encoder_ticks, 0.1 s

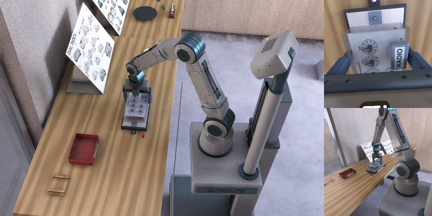R joints 24 20 -7 118 3 43 -119, 431 -215 64, 0 0 -100, -100 8 0, 104. Torso joints 486. Base. Camera 309 1080 1489, 0 -66 -75, -100 -2 2
2323,2277,1968,3386,2087,2534,696,104,486,0,0,2048

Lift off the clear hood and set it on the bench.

2322,2270,1968,3383,2086,2544,697,98,486,0,0,2048
